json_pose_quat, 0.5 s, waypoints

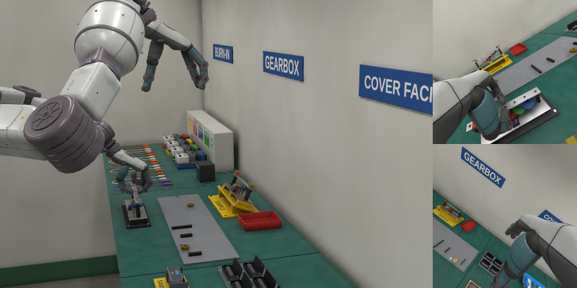R 630 -289 538, 0 0 -100, 100 0 0, 119, tips 21 -14 152, 30 130 154, 6 130 155. L 611 230 86, -2 -9 -100, -99 14 0, 4, tips 25 -40 134, 27 -72 136, 9 -56 79. Base. Camera 266 -1655 691, 32 92 -22, 94 -34 -2
{"right": {"position": [0.630, -0.289, 0.538], "rotation": [0.000, -0.707, -0.707, -0.001], "gripper": 0.119, "thumb": [0.021, -0.014, 0.152], "index": [0.030, 0.130, 0.154], "middle": [0.006, 0.130, 0.155]}, "left": {"position": [0.611, 0.230, 0.086], "rotation": [0.035, 0.654, -0.755, 0.028], "gripper": 0.004, "thumb": [0.025, -0.040, 0.134], "index": [0.027, -0.072, 0.136], "middle": [0.009, -0.056, 0.079]}, "base": [0.000, 0.000, 0.000]}

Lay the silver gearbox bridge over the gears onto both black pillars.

{"left": {"position": [0.611, 0.230, 0.082], "gripper": 0.001, "thumb": [0.026, -0.045, 0.132], "index": [0.028, -0.068, 0.133]}}
